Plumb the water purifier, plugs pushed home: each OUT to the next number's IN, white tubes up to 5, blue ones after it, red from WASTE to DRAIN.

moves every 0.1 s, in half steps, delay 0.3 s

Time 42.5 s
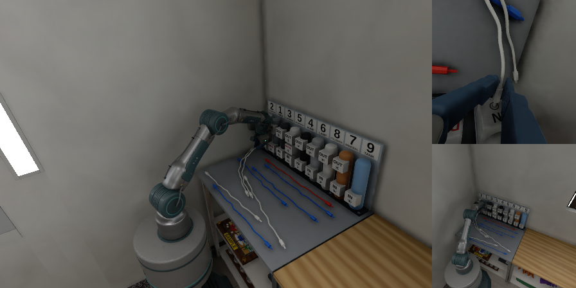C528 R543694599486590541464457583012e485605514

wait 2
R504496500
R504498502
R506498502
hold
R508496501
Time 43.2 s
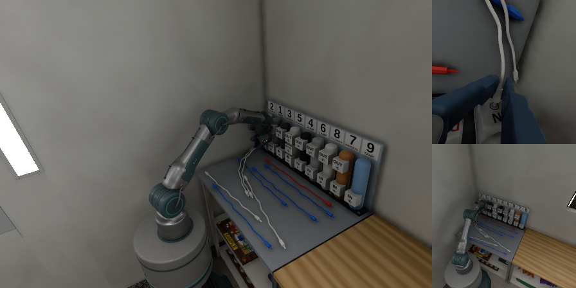C528 R543694599485590542464456582012e485605514

hold
hold
hold
hold
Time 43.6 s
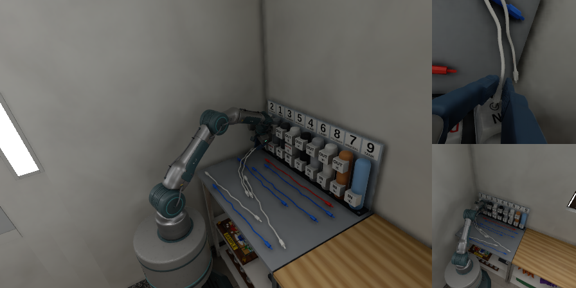C528 R543694599485590541464456582012e485606514

hold
R501494498
R495494496
R482494490
R472494484
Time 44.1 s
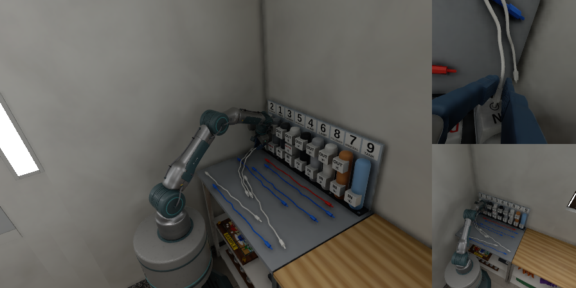C528 R543694599485590541464456582011e485606514

R473496486
R482496490
hold
hold
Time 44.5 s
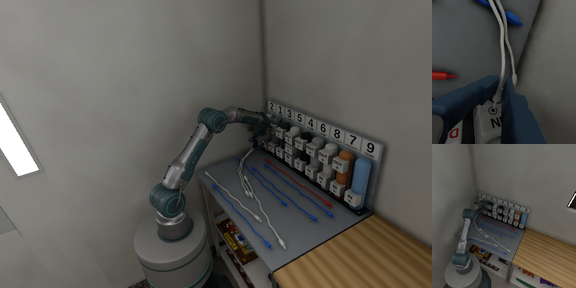C528 R540694597486590542464456582011e483602512

hold
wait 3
R506500501502502494500
R514504504504504491500
R514502504503502493500
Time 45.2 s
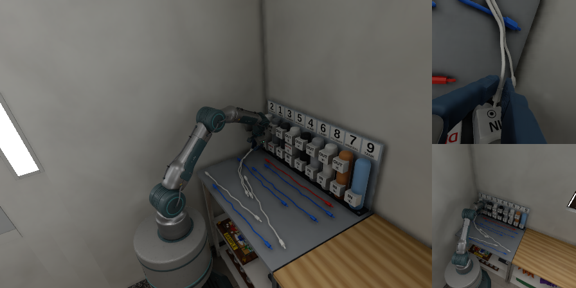C528 R538694597486590542464456582011e481601512

R514500503
R512498503
R510498502
R506496502
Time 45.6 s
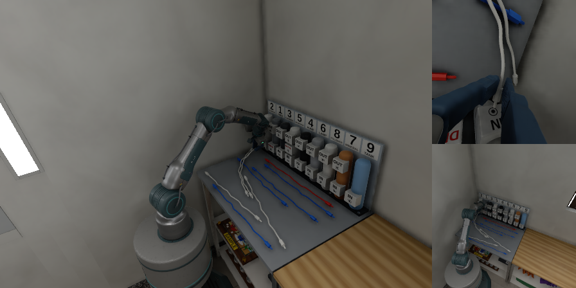C528 R540695598491589544463456582011e481601512

R504496500
R503496499
R503494499
R503494499
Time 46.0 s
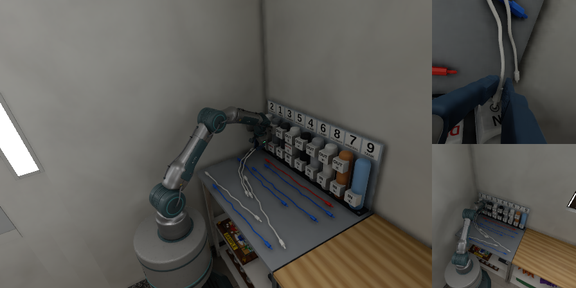C528 R543695599491589544463456582011e483602513

R503492497
R502492494
R502492496
hold
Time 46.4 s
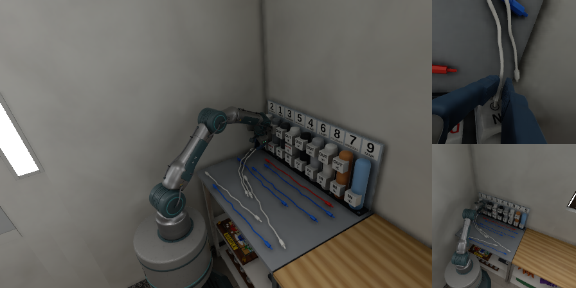C528 R543695599491589544463456582009e483603513

R499496497
R499496497
hold
R499498497
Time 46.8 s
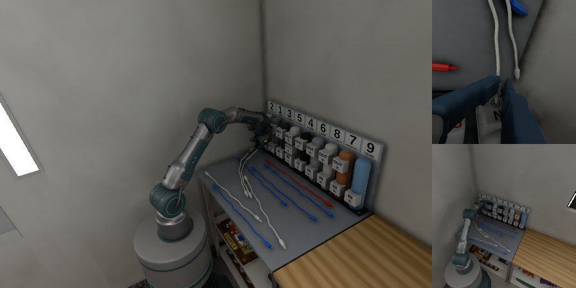C528 R544694599491589544463456582009e483603512

hold
hold
hold
hold
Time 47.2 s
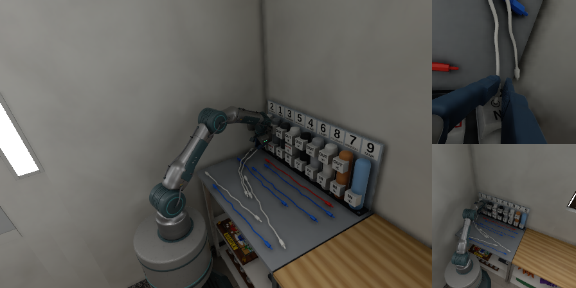C528 R544694599491589544463456582009e483603512

hold
hold
hold
hold
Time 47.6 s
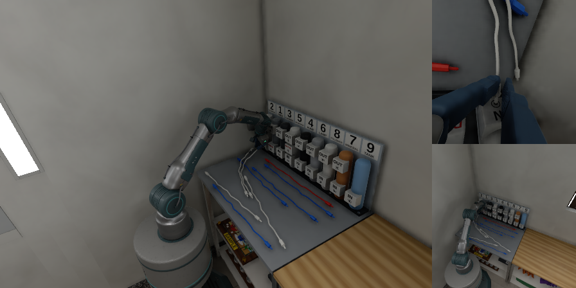C528 R544694599491589544463456582009e483603512

hold
hold
R494488482500510500512
R489478463497520501500
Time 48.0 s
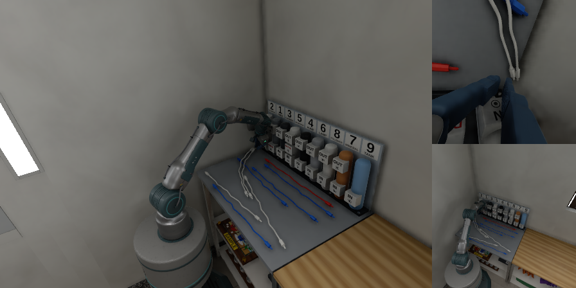C528 R544694599491589544463456582009e483603512

R478460434496538500500
R472450413493552502500
R466440395493562502500
R465440388492566503500
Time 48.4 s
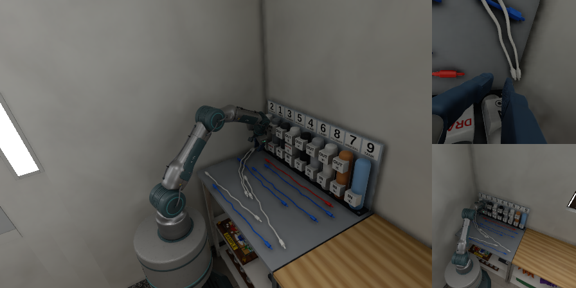C528 R543692594495590543471457586021e481599510

R465440385492568506500
R463438385493568507500
R464438385492568508500
R463438386492566507500
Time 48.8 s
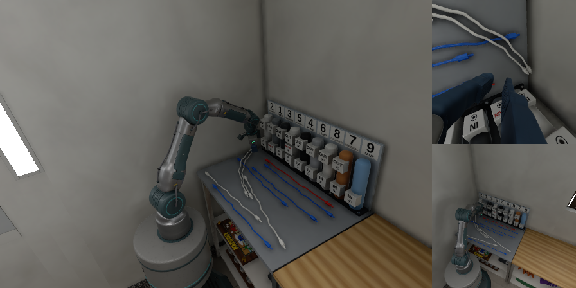C528 R535680573512592538513461591021e465581495

R463438387493566508500
R463438386496562508500
R462440390496550508500
R465446398497536506500
